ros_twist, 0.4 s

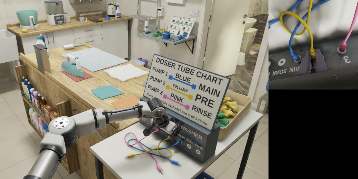R 857 388 61, 45 17 -87, -36 93 0, 14. Camera 411 -353 736, 30 84 -45, 94 -34 0

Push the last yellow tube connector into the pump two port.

twist: {linear: {x: -0.007, y: -0.003, z: 0.011}, angular: {x: 0.01, y: -0.01, z: 0.00}}
gripper: {position: 0.030}
